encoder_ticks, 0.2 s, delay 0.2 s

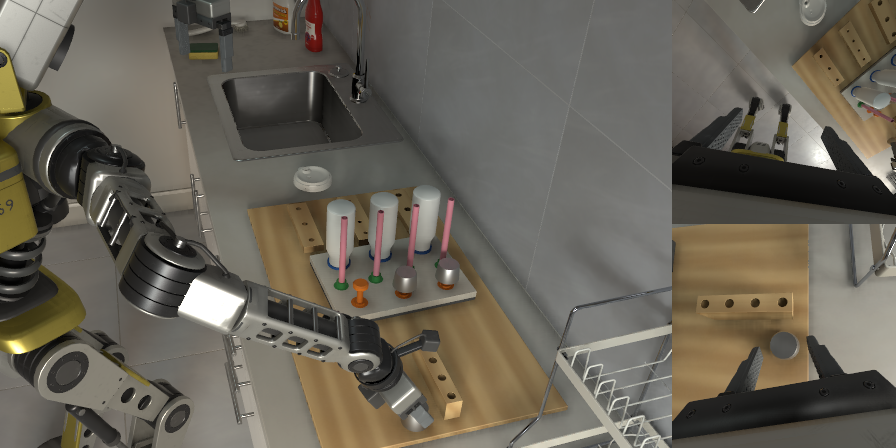R joints 70 118 -106 86 -60 29 -28, 218 -699 58, 48 -19 -86, -37 -93 0, 62. L joints 134 0 -102 66 -46 98 -115, 401 -50 396, 0 0 -100, 0 -100 0, 110. Torso joints 384. Base. Camera -454 -1072 949, 63 51 -58, 64 -77 2
2846,3388,844,3025,1365,2374,1730,62,3567,2045,890,2804,1528,3161,742,110,384,0,0,2048

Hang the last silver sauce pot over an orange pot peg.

2870,3344,792,2987,1388,2344,1711,62,3568,2046,890,2805,1528,3161,742,110,384,0,0,2048
